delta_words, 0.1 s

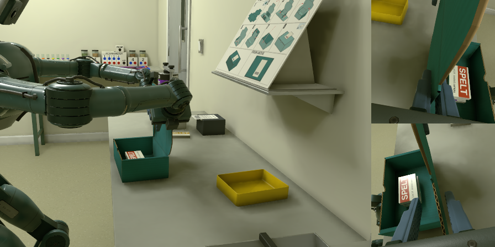R -58 288 1046, -20 63 75, 96 -3 27, 35. L -110 300 1228, 24 57 -78, -96 3 -27, 8. Base. Camera 464, 1 26 97, 100 -2 0

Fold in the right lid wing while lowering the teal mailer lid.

R left 13 down 14 near 45 tipaway 4 tipright 1 open 15 L left 4 near 2 tipaway 1 tipright 2 close 8 B500500500
